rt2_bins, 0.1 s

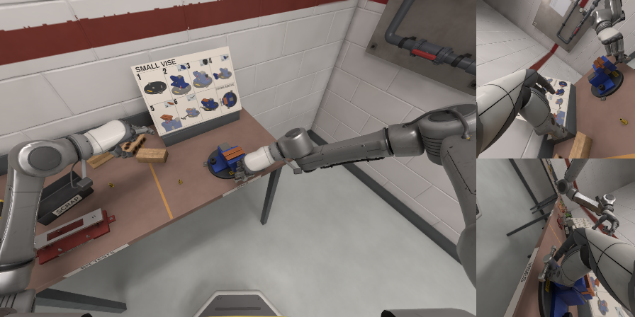R 564 -19 62, 30 42 -86, -50 84 24, 11, tips 15 32 134, 16 70 135, 7 48 68, -11 47 60. L 562 298 224, 54 -13 -83, -57 67 -47, 55, tips 11 -2 134, 17 -100 135, 6 -47 80, -11 -43 71. Base. Camera 133 0 660, 64 -1 -76, -1 -100 0

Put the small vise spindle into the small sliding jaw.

0 127 127 129 128 128 128 204 128 125 128 128 131 128 128 128 130 128 127 131 128 128 128 128 128 128 119 128 128 128 128 128 128 128 128 128 128 128 128 128 128 128
